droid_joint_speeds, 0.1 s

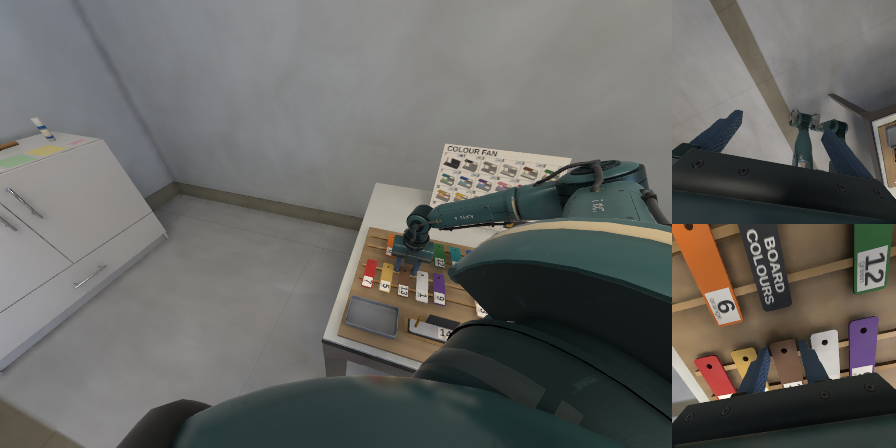R joints 69 82 -107 96 -98 53 69, 337 -482 31, -1 0 -100, -79 -62 1, 41. L joints 140 64 -123 105 113 -98 36, 405 340 400, 0 0 -100, 0 -100 0, 110. Torso joints 342. Base. Head -35 41. Camera 99 -48 612, 62 -43 -66, -57 -82 0

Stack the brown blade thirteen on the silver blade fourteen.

[0.00, 0.00, 0.00, 0.00, 0.01, 0.01, 0.00, 0.72, 0.00, 0.00, 0.00, 0.00, 0.00, 0.00, 0.00, 0.00, 0.000, 0.000, 0.000, 0.00, 0.00, 0.00]
